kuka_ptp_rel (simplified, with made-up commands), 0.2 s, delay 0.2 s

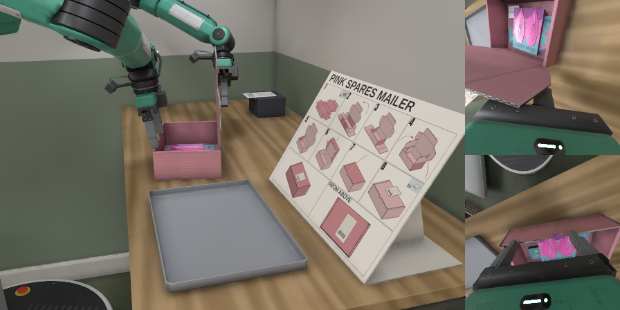R joints 71 4 -108 95 59 -73 94, 452 94 86, 14 1 -99, -10 100 0, 109. L joints 66 54 -91 81 113 -52 17, 620 302 124, 6 -54 -84, -8 83 -54, 0. Torso joints 787. Base. Camera 697 -945 436, -4 93 -36, 100 4 0

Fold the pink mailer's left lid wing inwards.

R: GRIP(109.5)
L: PTP_REL {A1 -0.06, A2 -0.13, A3 0.11, A4 -0.39, A5 0.12, A6 -0.15, A7 -0.27}
L: GRIP(0.1)
